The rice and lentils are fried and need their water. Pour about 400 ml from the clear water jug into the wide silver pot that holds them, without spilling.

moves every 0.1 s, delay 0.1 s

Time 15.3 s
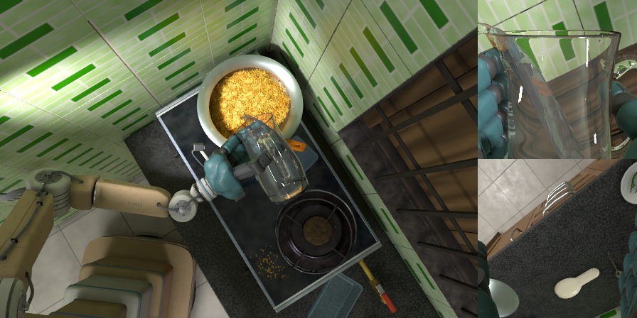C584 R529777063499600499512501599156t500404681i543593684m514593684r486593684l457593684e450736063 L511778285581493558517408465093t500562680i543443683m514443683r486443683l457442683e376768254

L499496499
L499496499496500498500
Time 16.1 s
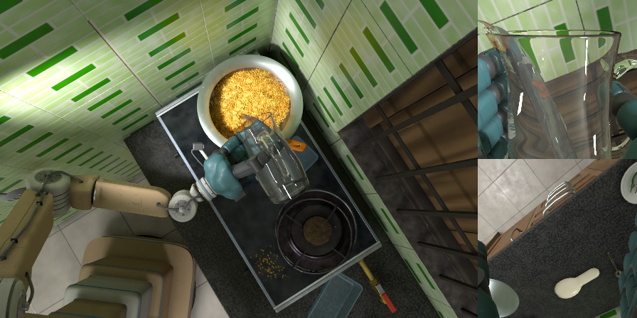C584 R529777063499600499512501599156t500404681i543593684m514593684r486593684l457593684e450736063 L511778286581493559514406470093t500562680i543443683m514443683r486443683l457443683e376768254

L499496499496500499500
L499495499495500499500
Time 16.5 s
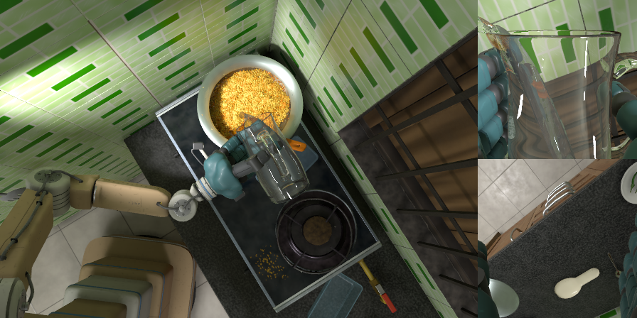C584 R529777063499600499512501599156t500404681i543593684m514593684r486593684l457593684e450736063 L511778286581494559513405472093t500562680i543443683m514443683r486443683l457443683e376767254

L498496499
L499496499496500498500
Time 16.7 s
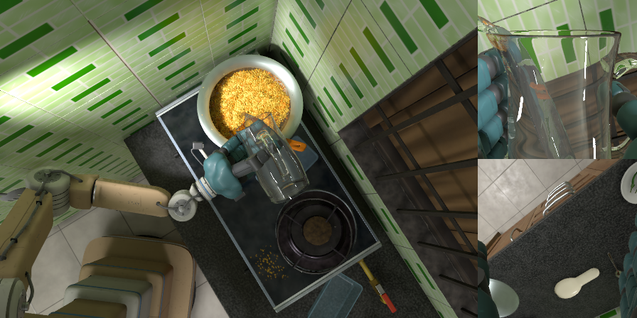C584 R529777063499600499512501599156t500404681i543593684m514593684r486593684l457593684e450736063 L511778286580494559513404473093t500562680i543443683m514443683r486443683l457443683e375767254

hold
L498495499496500498500
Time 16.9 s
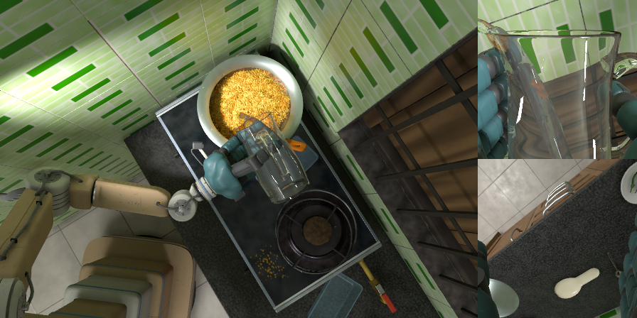C584 R529777063499600499512501599156t500404681i543593684m514593684r486593684l457593684e450736063 L511778286580494559512404474093t500562680i543443683m514443683r486443683l457443683e375767254

L498496499496500498500
L498496500
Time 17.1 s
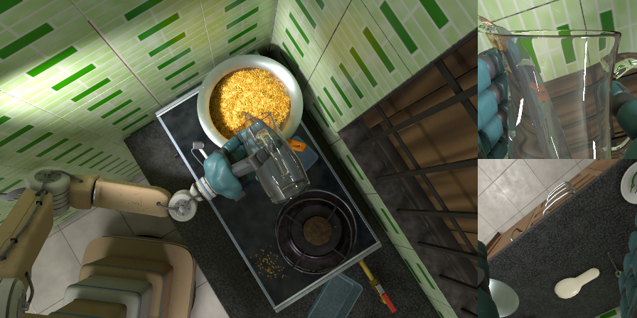C584 R529777063499600499512501599156t500404681i543593684m514593684r486593684l457593684e450736063 L511778286580494559511404475093t500562680i543443683m514443683r486443683l457443683e375767254

L498496500496500498500
hold
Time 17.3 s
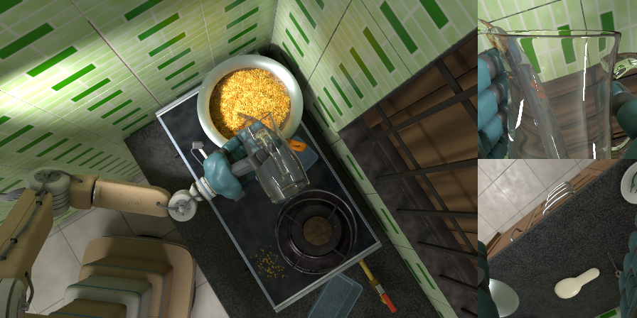C584 R529777063499600499512501599156t500404681i543593684m514593684r486593684l457593684e450736063 L511778286580494559511404476093t500562680i543443683m514443683r486443683l457443683e375767254

hold
hold
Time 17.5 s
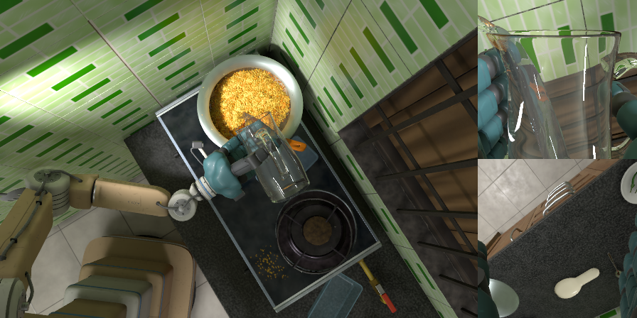C584 R529777063499600499512501599156t500404681i543593684m514593684r486593684l457593684e450736063 L511778286580494559510403477093t500562680i543443683m514443683r486443683l457443683e375767255

hold
hold
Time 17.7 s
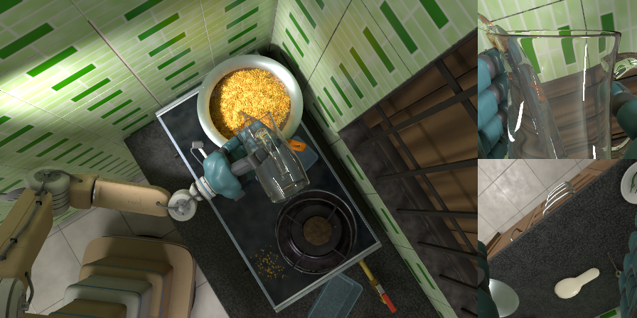C584 R529777063499600499512501599156t500404681i543593684m514593684r486593684l457593684e450736063 L511778286580494559510403477093t500562680i543443683m514443683r486443683l457443683e375767255

hold
hold
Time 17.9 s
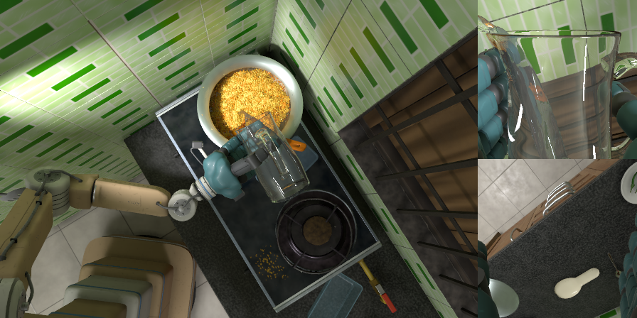C584 R529777063499600499512501599156t500404681i543593684m514593684r486593684l457593684e450736063 L511778286580494559510403477093t500562680i543443683m514443683r486443683l457443683e375767255

L499496499497500499500
hold
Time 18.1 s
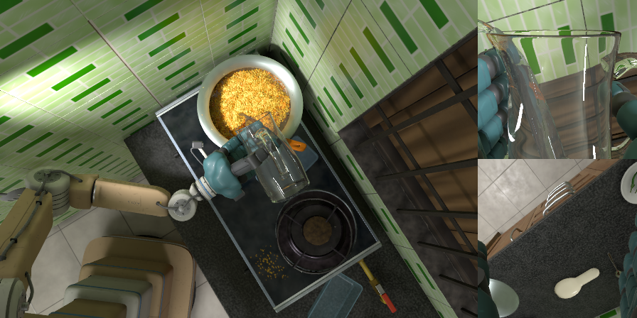C584 R529777063499600499512501599156t500404681i543593684m514593684r486593684l457593684e450736063 L511778286580494559510403477093t500562680i543443683m514443683r486443683l457443683e375767255

L498495499497500499500
hold
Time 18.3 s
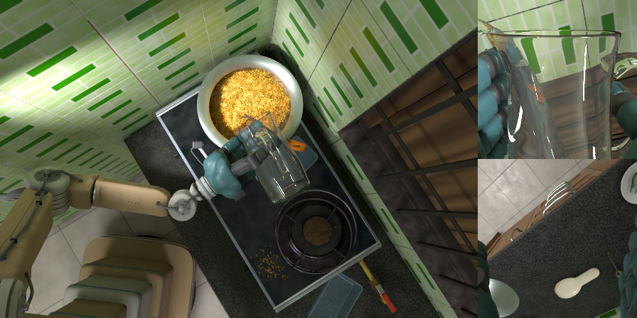C584 R529777063499600499512501599156t500404681i543593684m514593684r486593684l457593684e450736063 L511779286580494559510403477093t500562680i543443683m514443683r486443683l457443683e375767255

L499495498500500500500
L500495497503500502500
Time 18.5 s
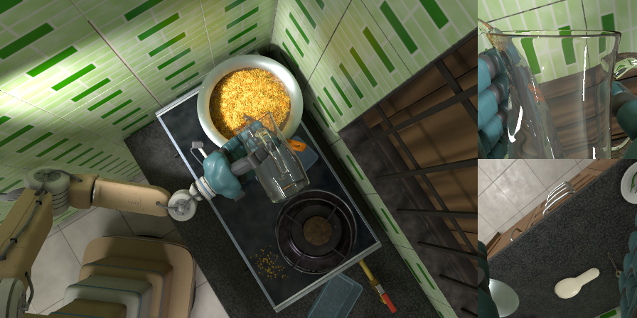C584 R529777063499600499512501599156t500404681i543593684m514593684r486593684l457593684e450736063 L511778286580494559510403478093t500562680i543443683m514443683r486443683l457443683e375767255

L501495496506500504500
L501495495509500506500
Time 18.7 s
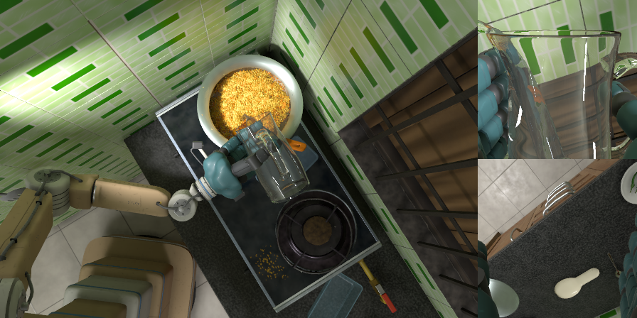C584 R529777063499600499512501599156t500404681i543593684m514593684r486593684l457593684e450736063 L511778286580494559512404474093t500562680i543443683m514443683r486443683l457443683e376767254

L500495495511500507500
L500496496513500508500
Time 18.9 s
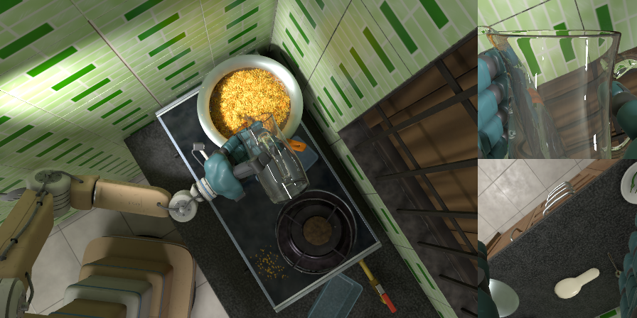C584 R529777063499600499512501599156t500404681i543593684m514593684r486593684l457593684e450736063 L512778285581493559517408466093t500562680i543443683m514443683r486443683l457443683e376768254

L500497497512500507500
L499498498510500506500
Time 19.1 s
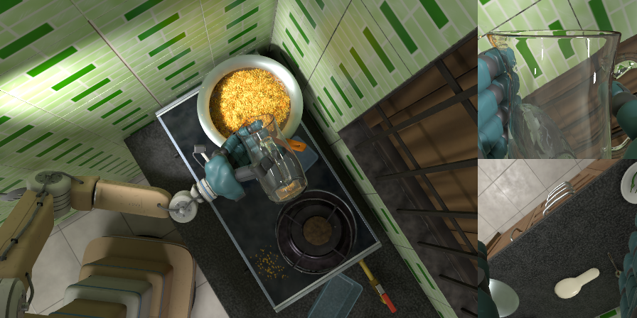C584 R529777063499600499512501599156t500404681i543593684m514593684r486593684l457593684e450736063 L512778284581492558523414455093t500562680i543443683m514443683r486443683l457443683e376768253

L499497498508501505500
L498497499504501503500
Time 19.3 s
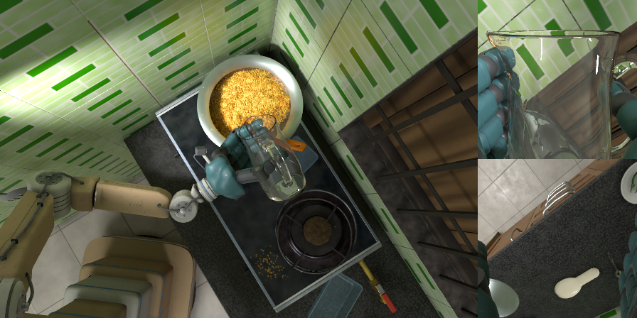C584 R529777063499600499512501599156t500404681i543593684m514593684r486593684l457593684e450736063 L512778284582491557528420447093t500562680i543443683m514443683r486443683l457443683e376768253

L498496499500500501500
hold
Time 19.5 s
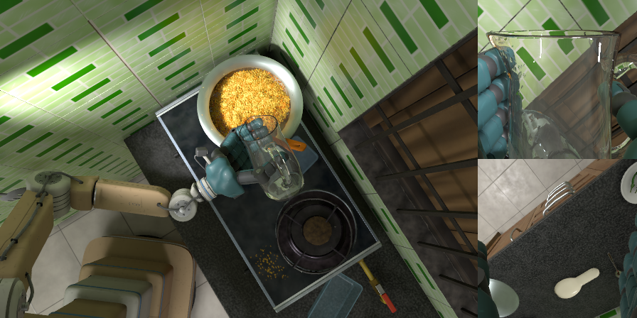C584 R529777063499600499512501599156t500404681i543593684m514593684r486593684l457593684e450736063 L512778284582490556530424443093t500562680i543443683m514443683r486443683l457443683e375768253

hold
hold
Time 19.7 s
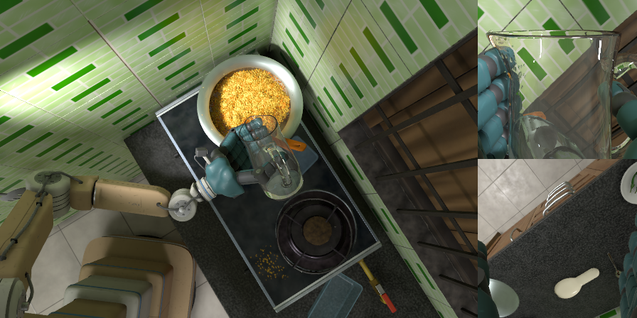C584 R529777063499600499512501599156t500404681i543593684m514593684r486593684l457593684e450736063 L512779284582491556531425442093t500562680i543443683m514443683r486443683l457443683e375768253

hold
hold
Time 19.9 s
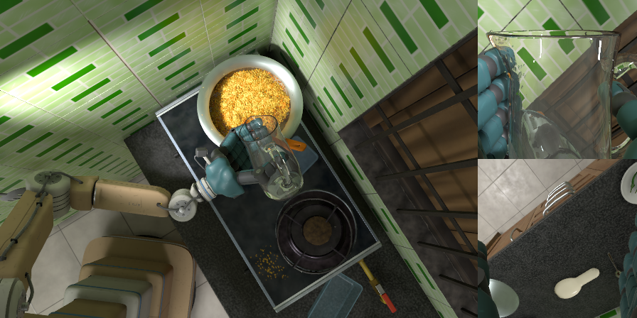C584 R529777063499600499512501599156t500404681i543593684m514593684r486593684l457593684e450736063 L512779284582491556531425442093t500562680i543443683m514443683r486443683l457443683e375768253

L498495496499500499500
L496495493501500500500
